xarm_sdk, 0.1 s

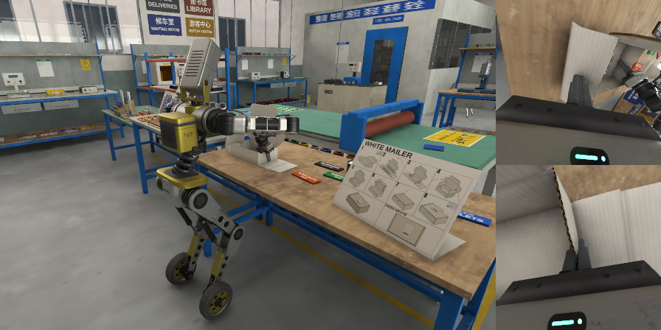R 450 -115 18, 39 -2 -92, -6 -100 0, 3. L 463 205 110, -2 -58 -81, -4 -81 58, 0. Base. Camera -742 -1173 576, 65 67 -35, 72 -70 -1
right.set_servo_cartesian([449.6, -115.0, 17.8, -179.9, -23.0, -3.4])
right.set_gripper_position(20)
left.set_servo_cartesian([462.9, 205.0, 109.8, 144.2, -0.4, -2.6])
left.set_gripper_position(0)
base.move(0.0, 0.0, 0.0)

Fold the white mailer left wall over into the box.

right.set_servo_cartesian([448.8, -116.3, 1.4, -179.9, -23.5, -3.5])
right.set_gripper_position(0)
left.set_servo_cartesian([463.1, 189.3, 102.3, 139.5, -0.2, -2.5])
left.set_gripper_position(171)
base.move(0.0, -0.1, 0.0)
